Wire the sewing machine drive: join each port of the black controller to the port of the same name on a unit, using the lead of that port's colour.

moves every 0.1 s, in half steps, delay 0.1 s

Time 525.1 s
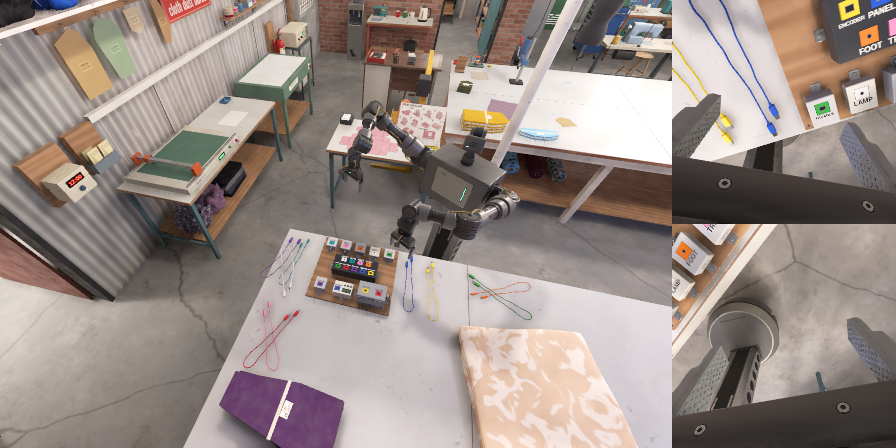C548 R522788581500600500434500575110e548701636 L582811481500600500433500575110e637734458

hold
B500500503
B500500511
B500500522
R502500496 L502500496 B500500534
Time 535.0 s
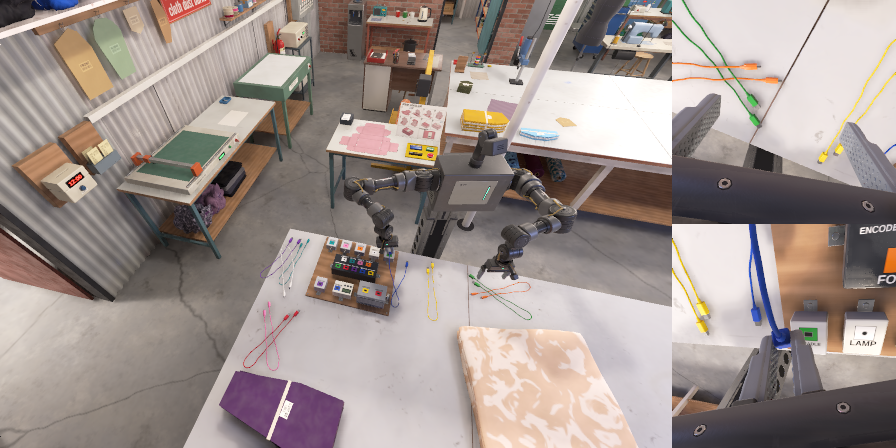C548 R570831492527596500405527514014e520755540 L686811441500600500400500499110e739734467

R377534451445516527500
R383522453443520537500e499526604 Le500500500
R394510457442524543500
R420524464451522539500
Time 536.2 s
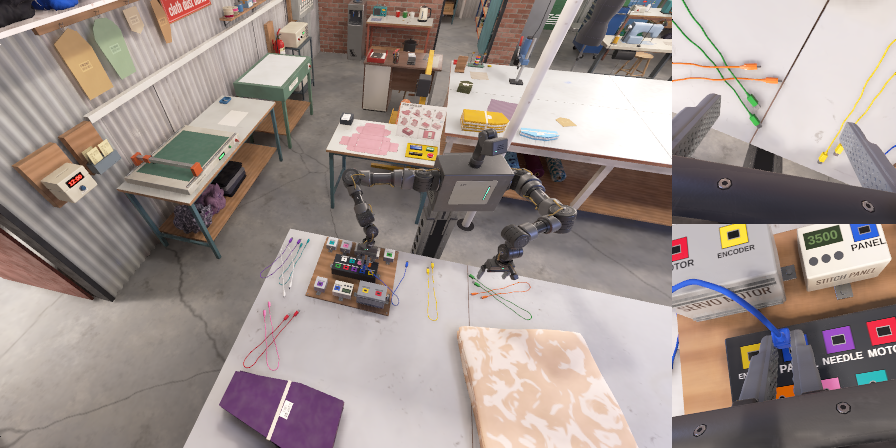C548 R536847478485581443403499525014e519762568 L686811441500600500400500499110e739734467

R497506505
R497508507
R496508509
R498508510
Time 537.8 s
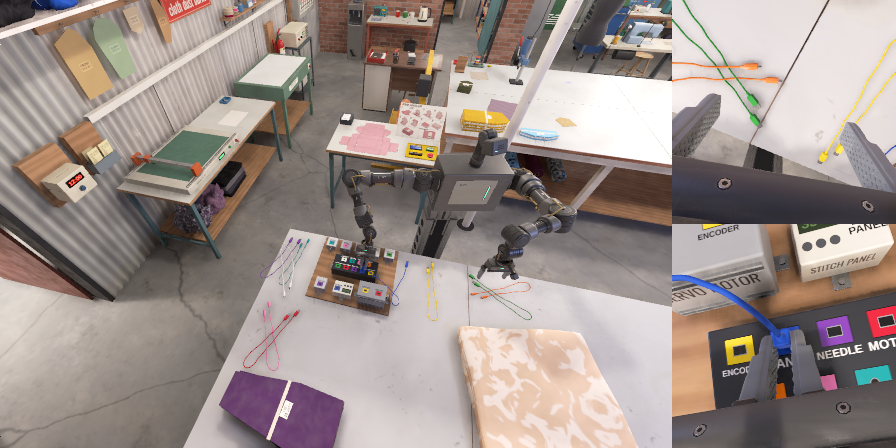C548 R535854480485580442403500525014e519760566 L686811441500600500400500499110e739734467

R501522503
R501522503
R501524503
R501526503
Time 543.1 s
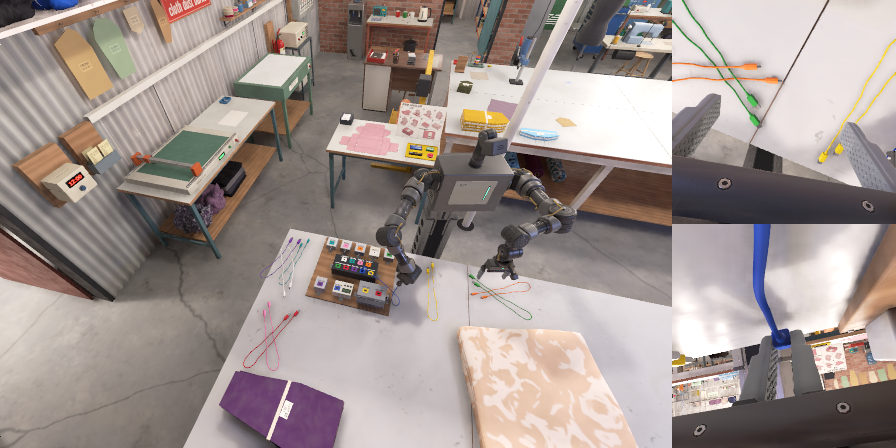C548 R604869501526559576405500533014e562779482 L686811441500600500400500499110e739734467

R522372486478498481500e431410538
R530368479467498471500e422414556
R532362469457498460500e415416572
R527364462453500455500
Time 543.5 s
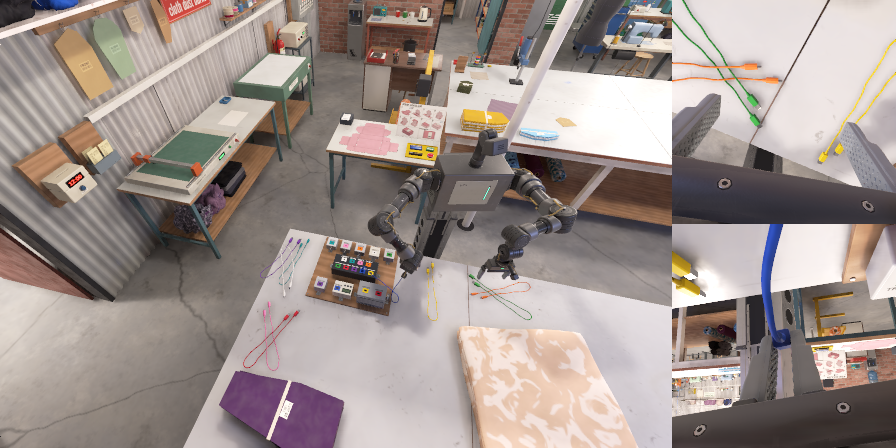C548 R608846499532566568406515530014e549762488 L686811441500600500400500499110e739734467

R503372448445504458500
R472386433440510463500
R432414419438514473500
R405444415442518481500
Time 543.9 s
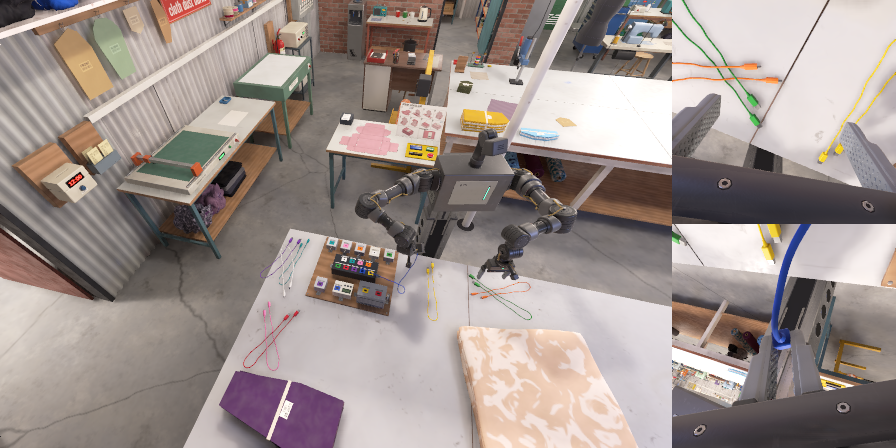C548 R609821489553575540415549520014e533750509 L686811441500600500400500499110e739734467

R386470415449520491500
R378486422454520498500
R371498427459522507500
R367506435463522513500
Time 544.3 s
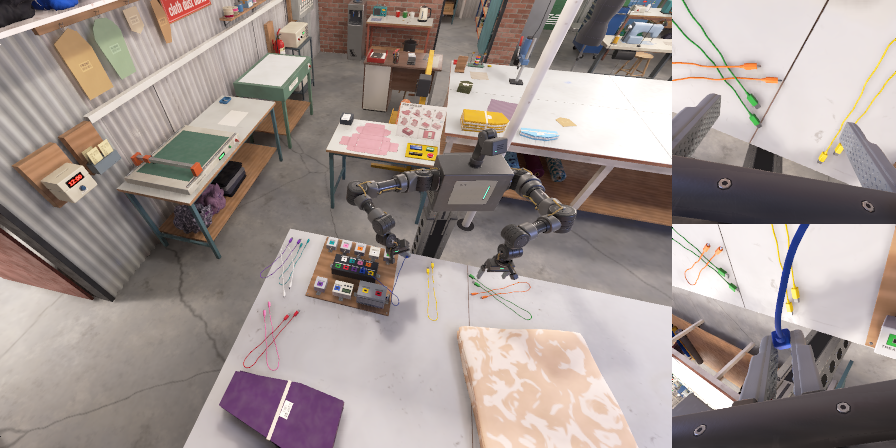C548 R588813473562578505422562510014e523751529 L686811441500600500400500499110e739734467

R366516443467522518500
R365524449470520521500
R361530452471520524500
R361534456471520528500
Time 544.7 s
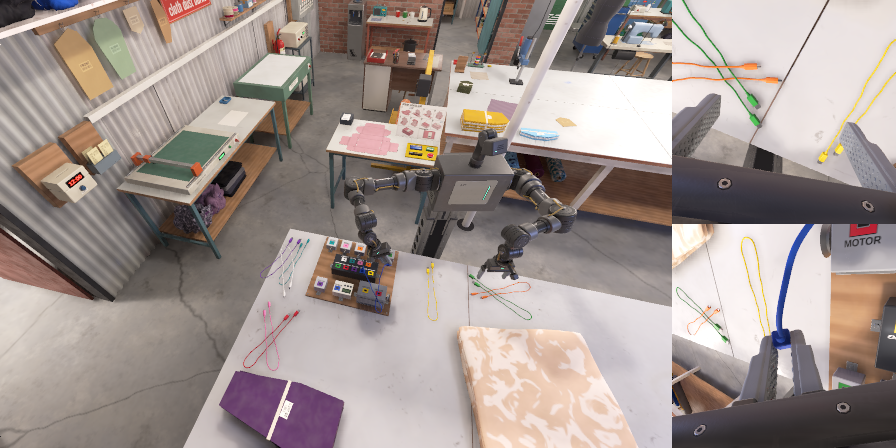C548 R562815461553582478417556507014e520754539 L686811441500600500400500499110e739734467

R360540464473522534500
R361544476476522537500
R360552487478522543500
R362558497480522546500
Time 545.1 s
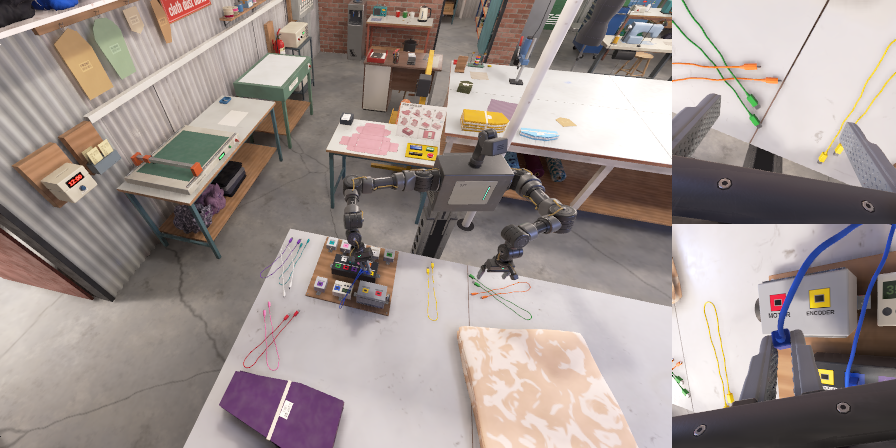C548 R535822454532584457409540510014e519756546 L686811441500600500400500499110e739734467

R367566505484522548500
R373572511488522549500
R401580508492516540500
R430588507494512531500
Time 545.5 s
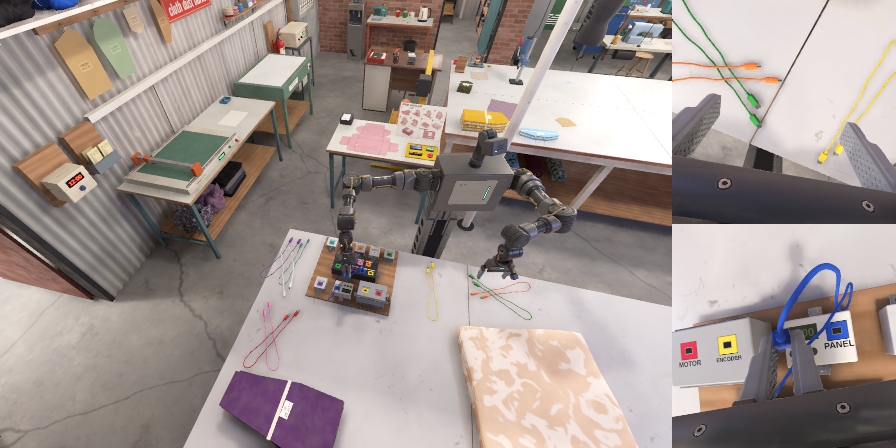C548 R509834454499583445403512520014e519758552 L686811441500600500400500499110e739734467

R463582504497506516500
R486564502
R499538502
hold
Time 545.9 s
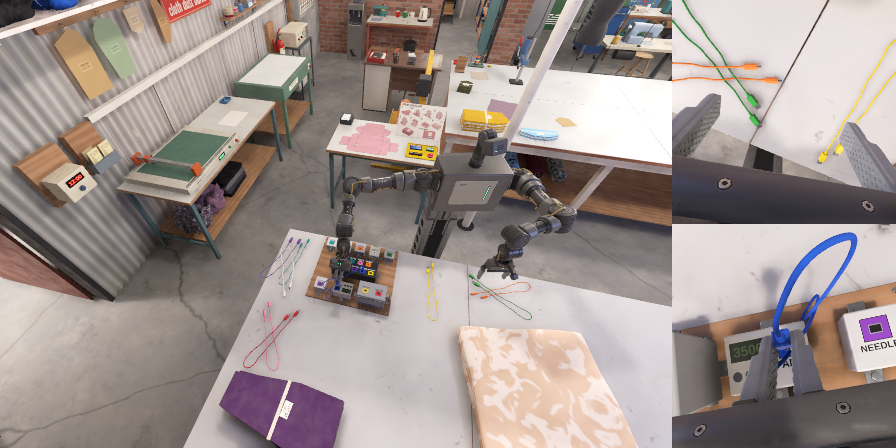C548 R499849455485581443403500525014e519761548 L686811441500600500400500499110e739734467

hold
hold
hold
hold
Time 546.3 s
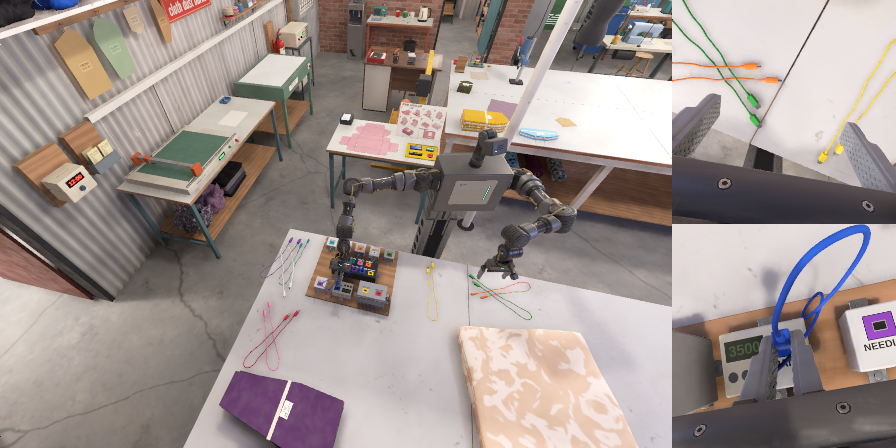C548 R500851455485581443403500525014e519761547 L686811441500600500400500499110e739734467

hold
R501500498
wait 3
R500502500
R501506503
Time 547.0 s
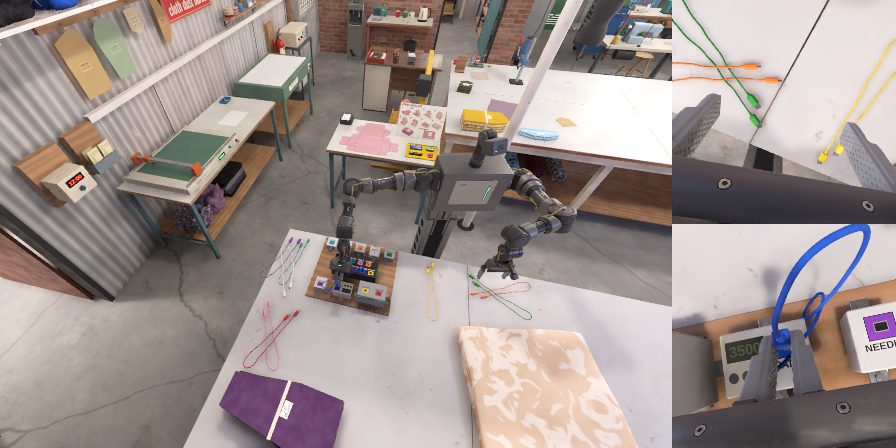C548 R500851455485581443403500525014e519761547 L686811441500600500400500499110e739734467

R501510503
R501512503
R499512502
R499512502
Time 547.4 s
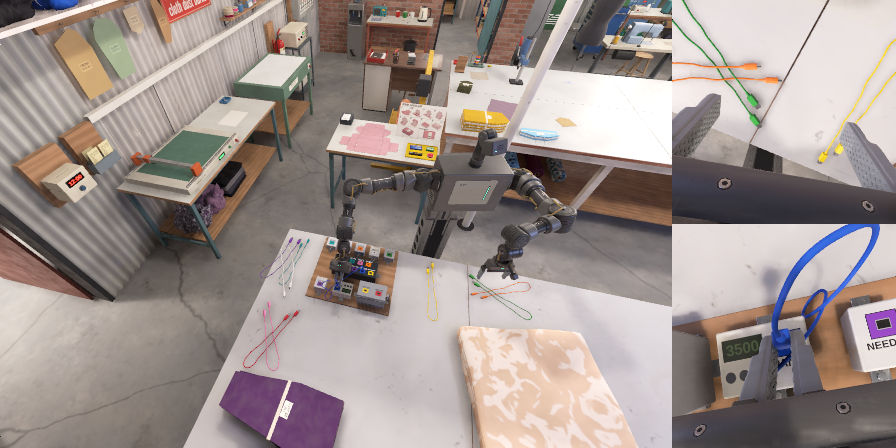C548 R500853455485581443403500525014e519762547 L686811441500600500400500499110e739734467

R500510500
R500512500
R500512500
R502512501
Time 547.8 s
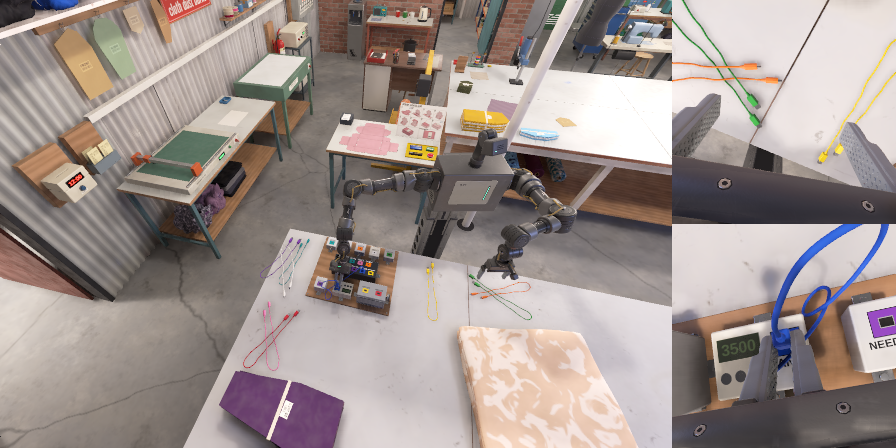C548 R499856456485581443403500525014e519762545 L686811441500600500400500499110e739734467

R501512503
R502512501
R501516503
R501518503
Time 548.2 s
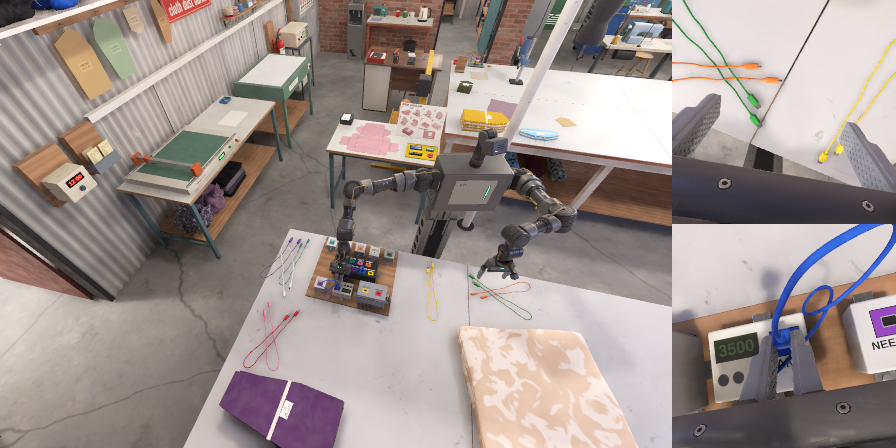C548 R499857455485580442403500525014e520763545 L686811441500600500400500499110e739734467

R501518503
R501522503
R501526503
R500530500
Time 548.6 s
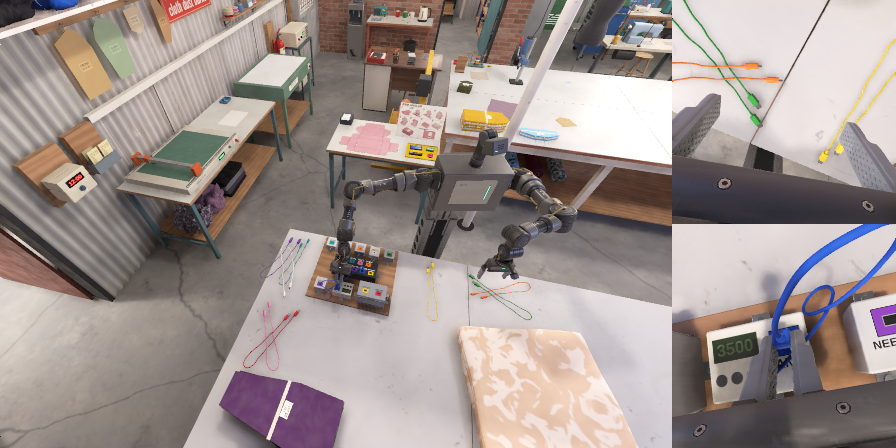C548 R499858455484579441403500526014e520763544 L686811442500600500400500499110e739734467

R499532502
hold
hold
R501522503
R501516503
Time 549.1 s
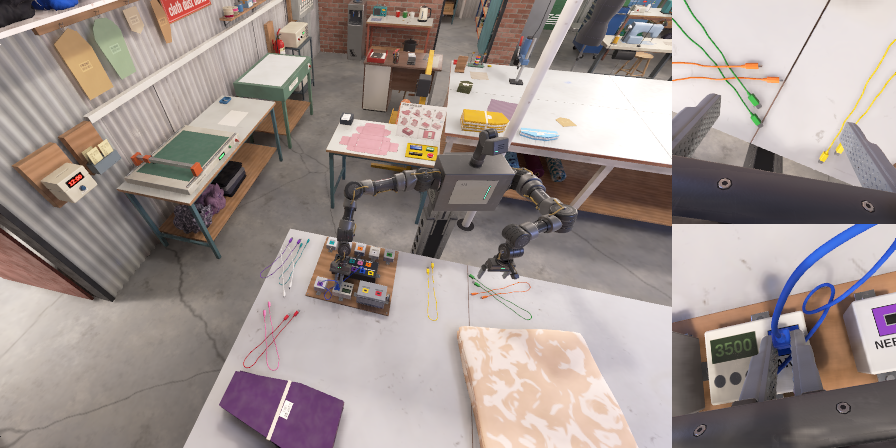C548 R499858455484579441403500526014e520764543 L687811442500600500400500499110e739734467

R501512503
R502506501
R502502501
R502498501
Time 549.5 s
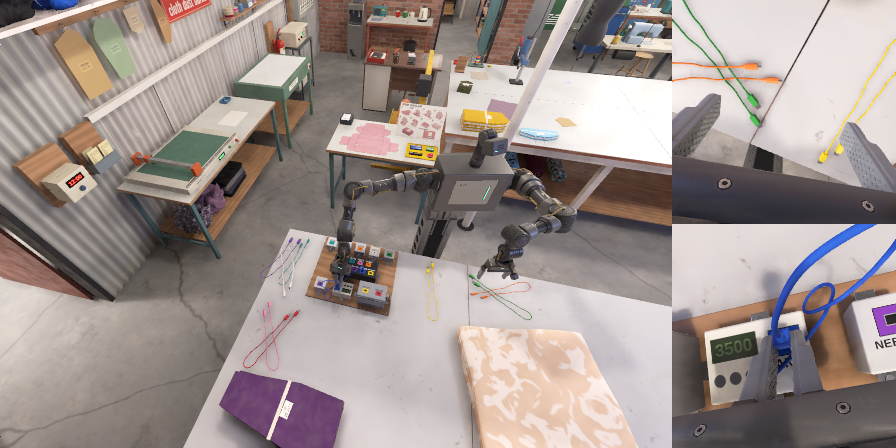C548 R499858455484580442403500526014e520763544 L686811441500600500400500499110e739734467

R502496501
hold
hold
R502498501499500502513
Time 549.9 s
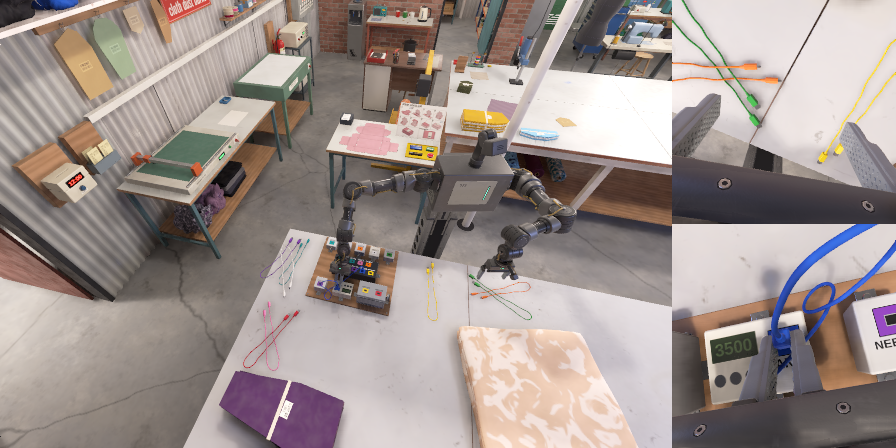C548 R499858455485581443403500525014e520763544 L686811441500600500400500499110e739734467

hold
R501486503500500500500
R499476502
R500474500
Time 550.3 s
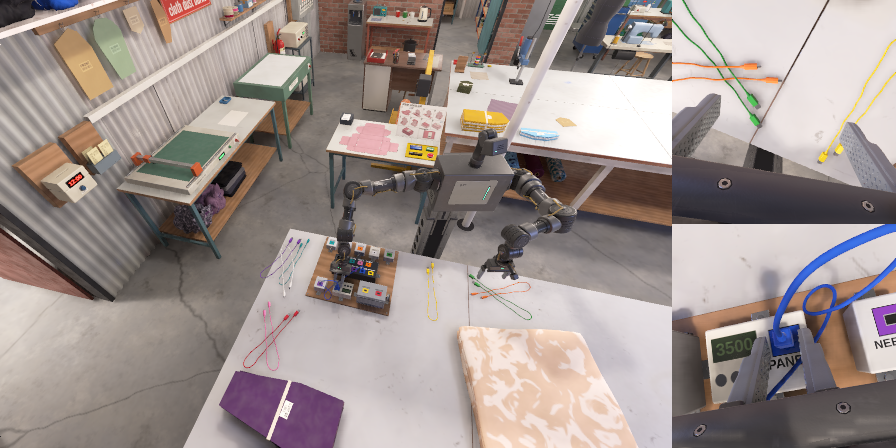C548 R500858456484581443403499525027e520763544 L686811441500600500400500499110e739734467

R500480500
R500484500
R501480498
R501468498
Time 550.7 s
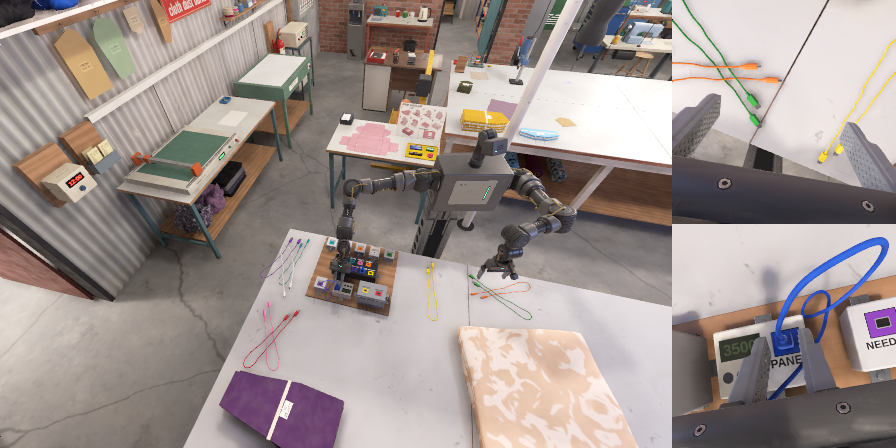C548 R499853456485581443403499525027e519762547 L686811441500600500400500499110e739734467

R505452498501500498500
R522432500502498492500
R544414496503494484500
R579414493506488469500
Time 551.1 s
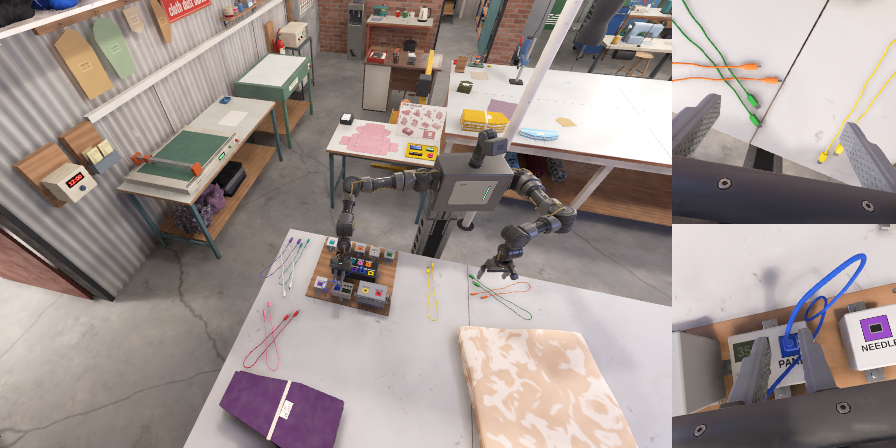C548 R501845455487581443403501525027e519760550 L686811441500600500400500499110e739734467

R600428490510484460500
R577456492508488469500
R536484495
hold
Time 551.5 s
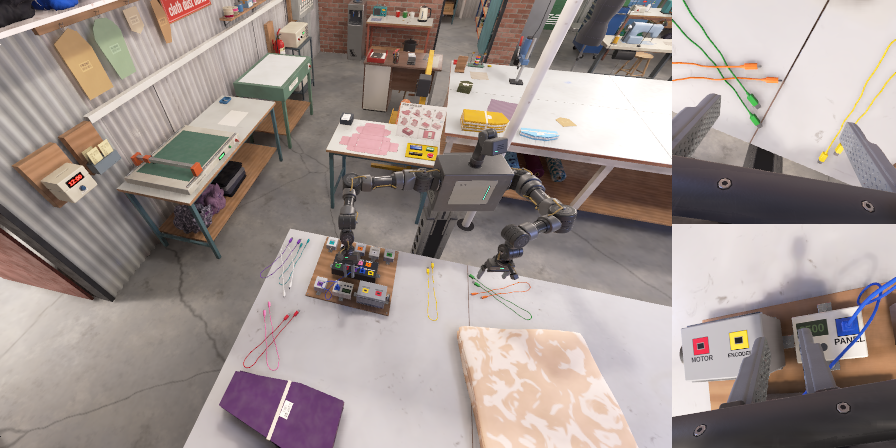C548 R516830454508584447404520518027e519758551 L686811441500600500400500499110e739734467

hold
R501500503
R502494501 L502496501
R502482501e500482500 L502484501e500482500
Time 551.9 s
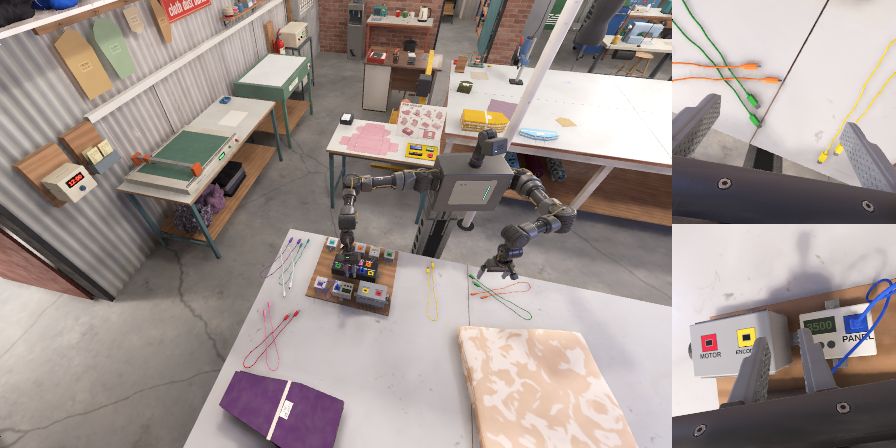C548 R517830454510584447404522517027e519758550 L686811441500600500400500499110e739734467

R501464498e500464500 L500464500e500464500
R500450500e500452500 L500448500e500450500
R501444503e500452500 L501444503e499448502
R501444503e499454502 L502446501e499450502
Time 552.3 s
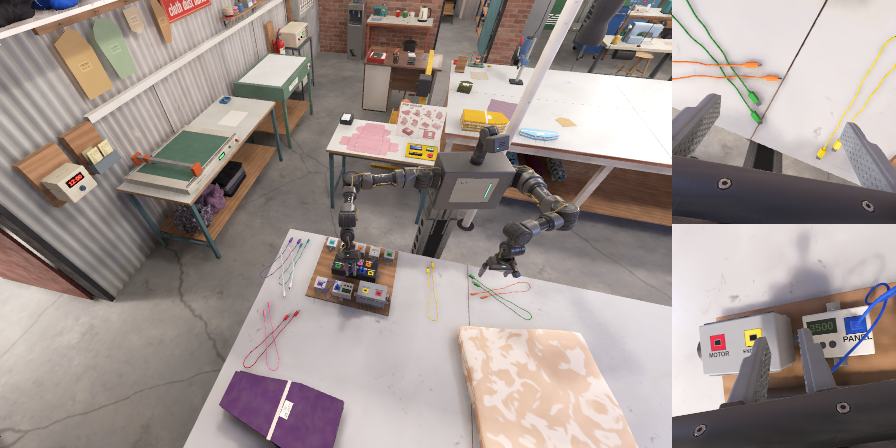C548 R517824454510584447404522517027e519752550 L686805441500600500400500499110e739728467

R502454501e500456500 L500454500e500456500
R501470498e501458498 L501470498e499466497
hold
hold
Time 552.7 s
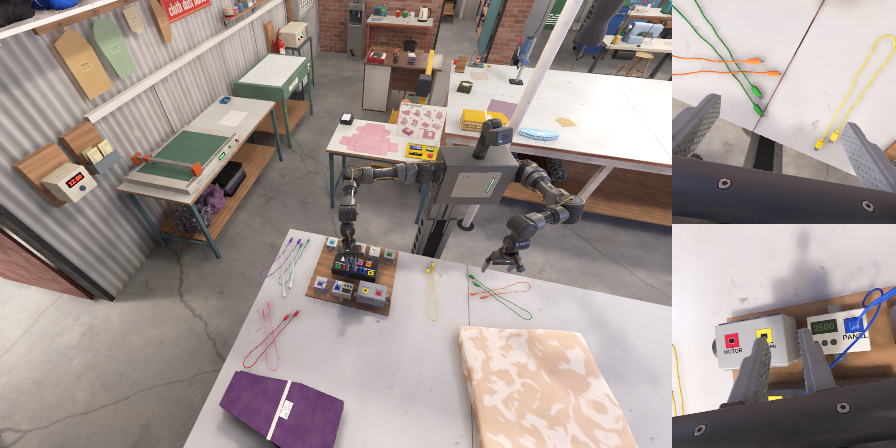C548 R517815454510584447404522517027e519743550 L686796441500600500400500499110e739719467

hold
hold
hold
R522506504506498496500
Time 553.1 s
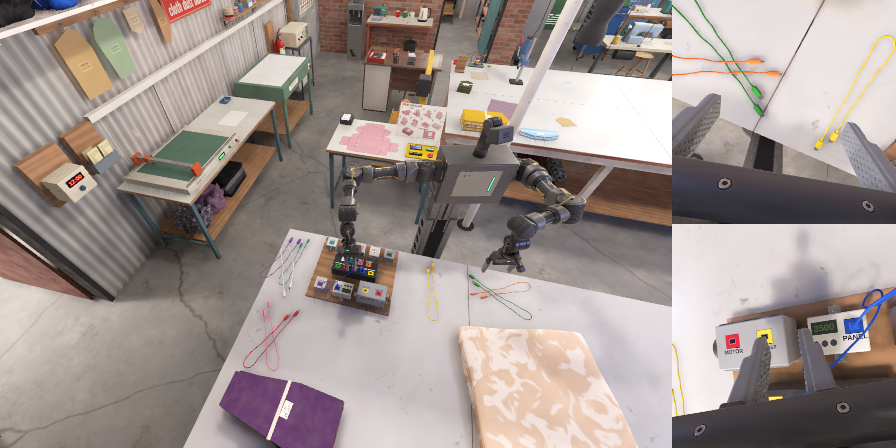C548 R517815454510585447404522517027e519742550 L686796441500600500400500499110e739718467

R547516504512494493500
R580530505520490485500 L500500500
R602538504526490482500
R623546507533486478500e512500428
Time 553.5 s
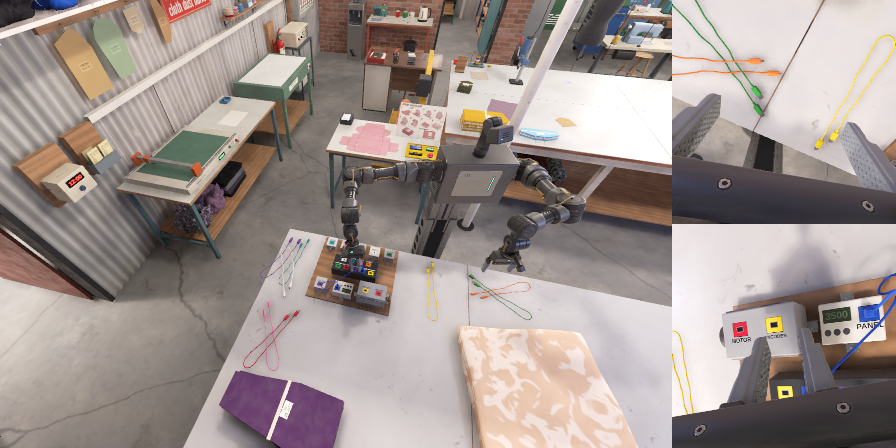C548 R525818455516587454405526516027e519743546 L686796441500600500400500499110e739718467

R632548512535486477500e519500418
R634546517536484480500
R636548525540484481500
R637546529543486485500
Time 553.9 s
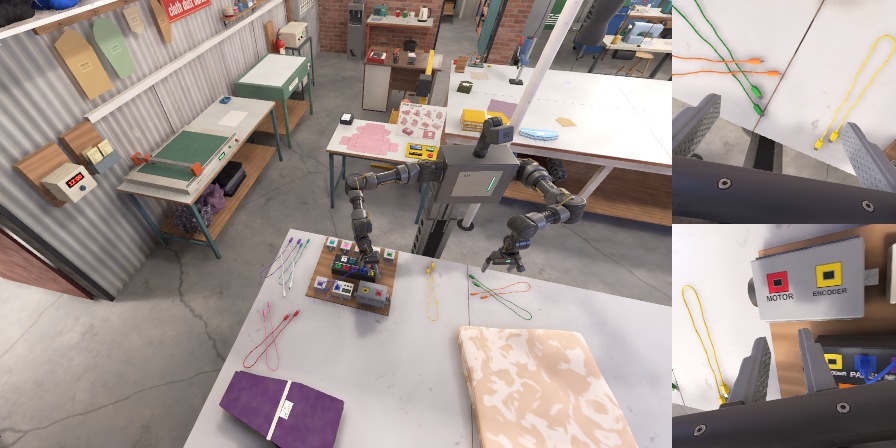C548 R550827456532592477408536514027e522743531 L686796441500600500400500499110e739718467

R635544533544488487500
R632540538545486490500e553520401
R632540543545486493500e563522395
R630538548546486497500
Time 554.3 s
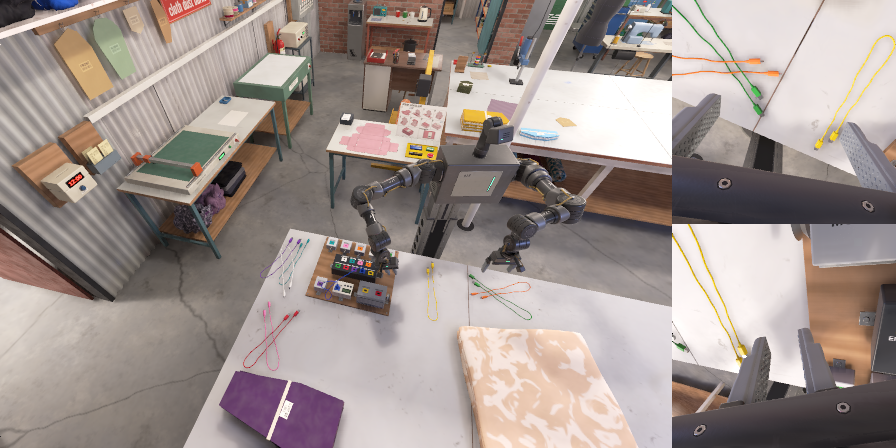C548 R576836463541591507410540517027e531747512 L686796441500600500400500499110e739718467

R632536554546488502500
R630534557548488505500
R626532560549486510500
R627530565547486513500e624546406
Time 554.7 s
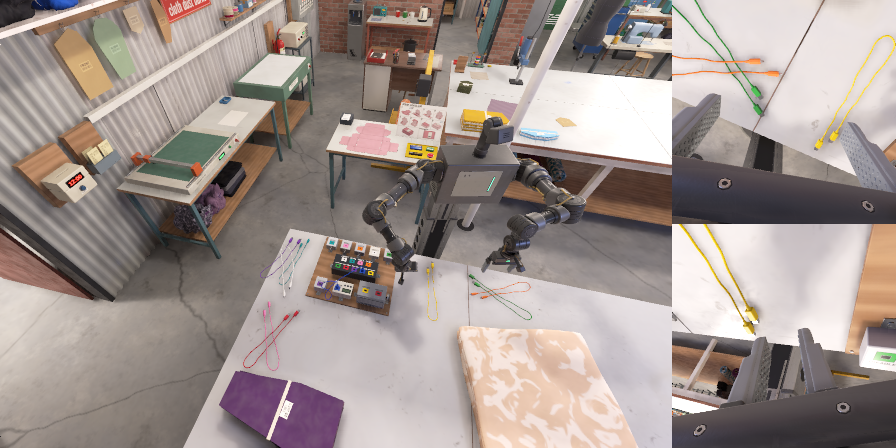C548 R602843473539584538408533521027e546754493 L686796441500600500400500499110e739718467

R626528566545486517500e640536411
R625526568545486521500e657538422
R620530568543486525500e673542434
R599548558534488523500e661550459
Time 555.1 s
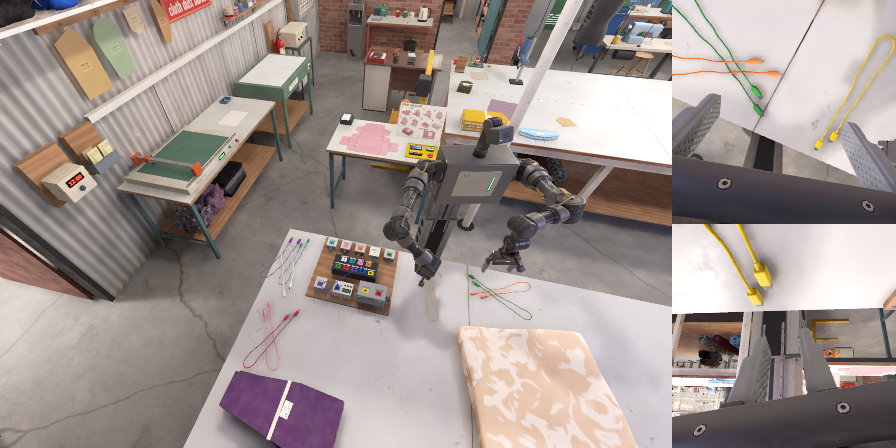C548 R626849486525570567403516520027e573763475 L686796441500600500400500499110e739718467

R571568542524492516500e637558483
R537570524514496509500
R513556510
R502532501
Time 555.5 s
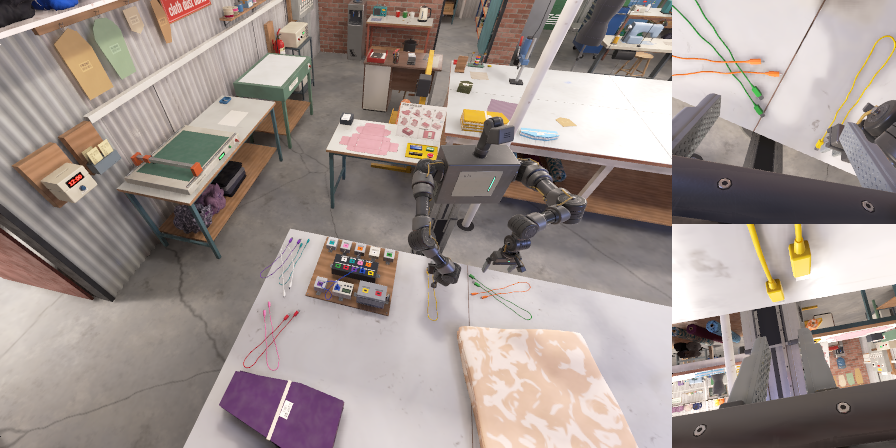C548 R642861495512559580401500515027e601773470 L686796441500600500400500499110e739718467

hold
hold
hold
hold
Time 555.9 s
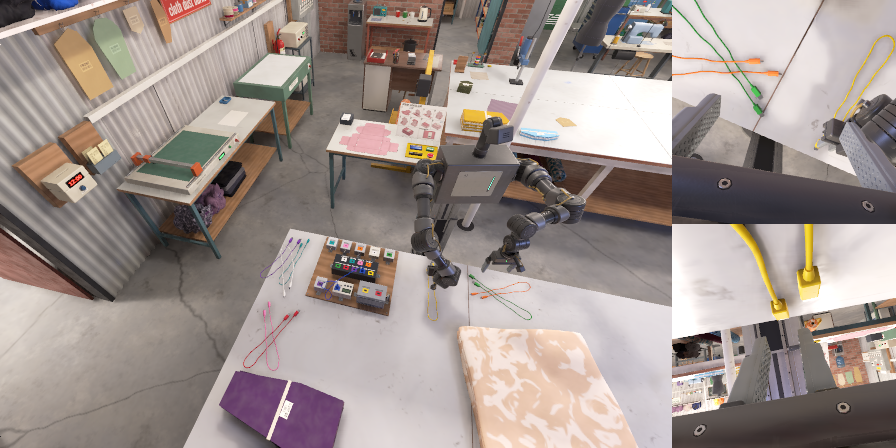C548 R642865495512559580401500515027e604776471 L686796441500600500400500499110e739718467

hold
R497500501
hold
hold
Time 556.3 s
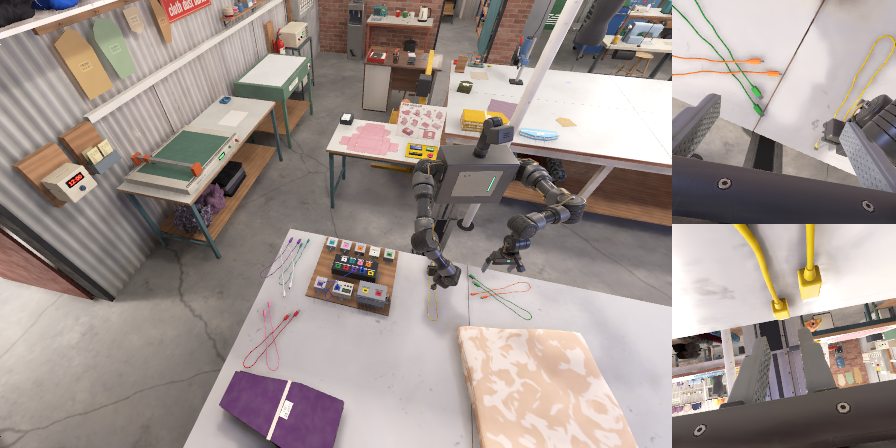C548 R642865495512559580401500515027e604776471 L686796441500600500400500499110e739718467

hold
R503514517
R504532533500502500500
R503544535
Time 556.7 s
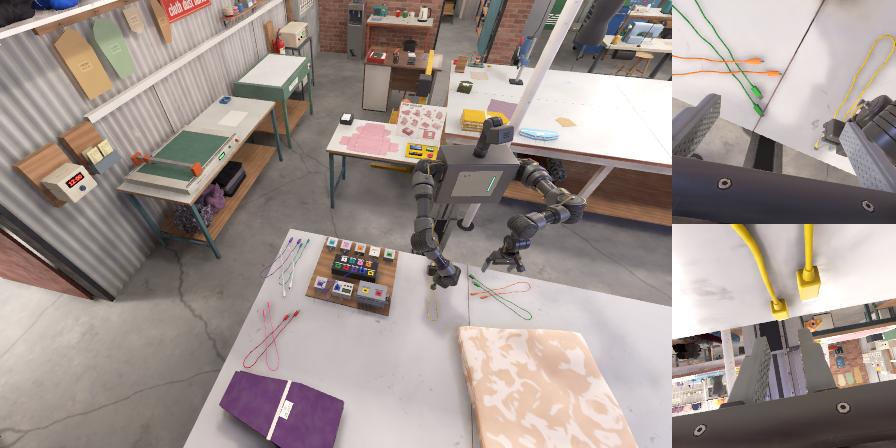C548 R642865496512559580401500515027e604777471 L686796441500600500400500499110e739718467

R501544521500502500473
R503528508
R501512503
hold
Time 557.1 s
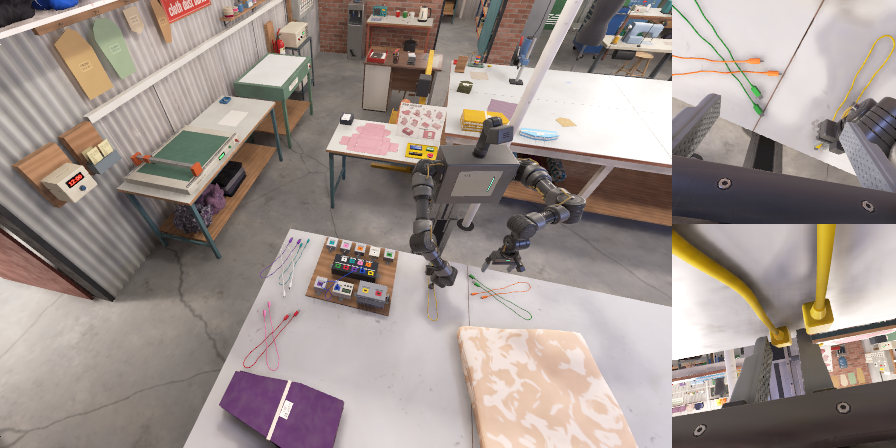C548 R642873501513558580401500516017e604783474 L686796441500600500400500499110e739718467

R500496500
R500478500
R498454499
R493422497498504490500e428450488
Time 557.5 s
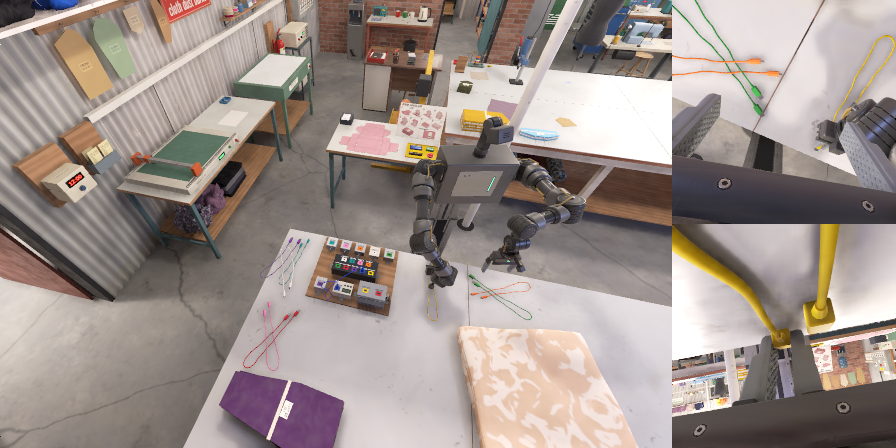C548 R643872501513559580401500516014e603782474 L686796441500600500400500499110e739718467

R488396497496506480500e396436495
R478376494493510468500e362428512
R469366494493512459500e347430534
R464362492491516454500e342432553
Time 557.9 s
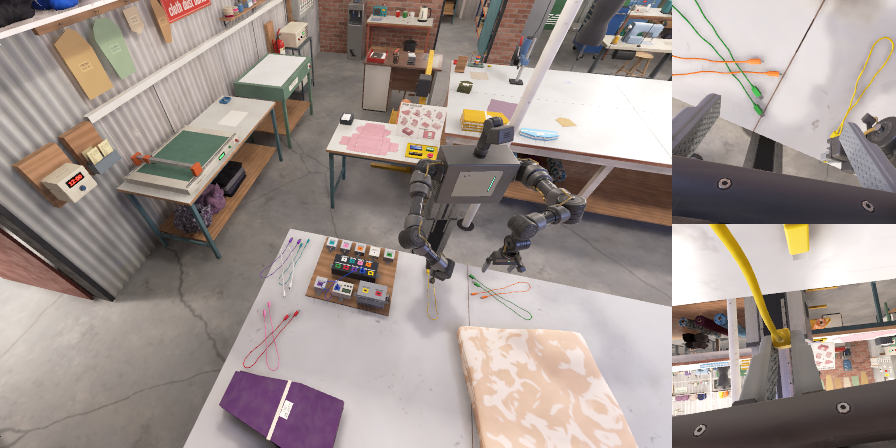C548 R641854500522559577403511519014e585771473 L686796441500600500400500499110e739718467

R460364492487516454500e348434569
R446374488480520457500e349436594
R426386483472524460500e349438618
R400410477466530468500e355444642
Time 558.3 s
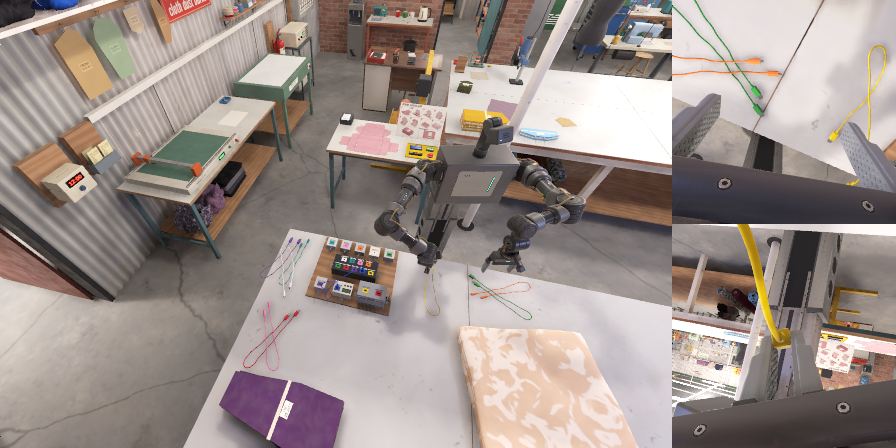C548 R632828498548556568413542527014e554758486 L686796441500600500400500499110e739718467

R382434473460536477500e368450661
R370460471459538487500e394460667
R366478470459538498500e423468663
R365496467457538511500e442474650
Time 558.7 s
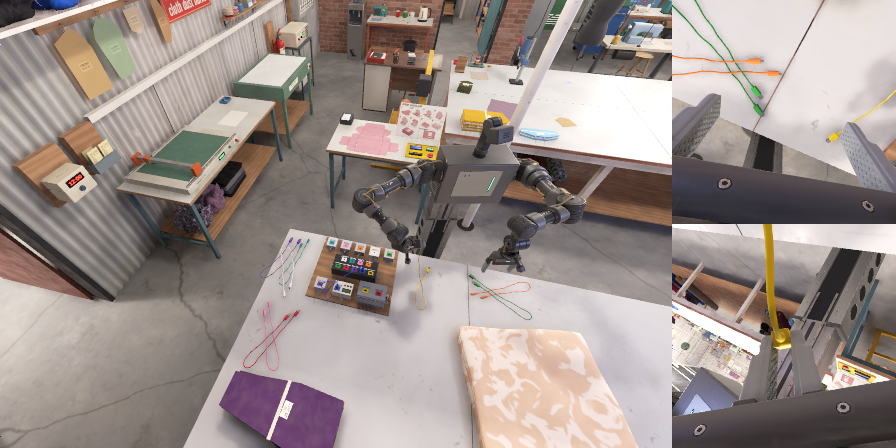C548 R611814493570560539428563531014e529748516 L686796441500600500400500499110e739718467

R368510466457538521500e458480635
R370524467456536532500
R369534469456532541500
R374542471455528552500
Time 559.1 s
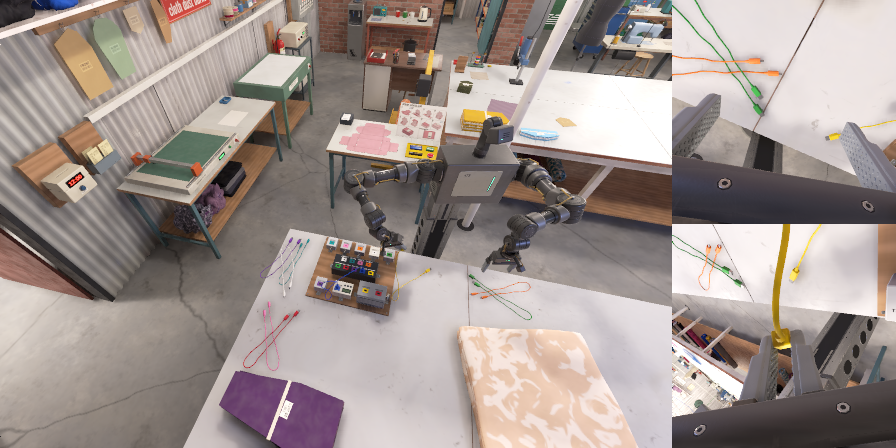C548 R584815486567574501429563530014e520744543 L686796441500600500400500499110e739718467

R381546470456526561500
R397546473457522568500
R414546477461516572500
R430552480463510573500
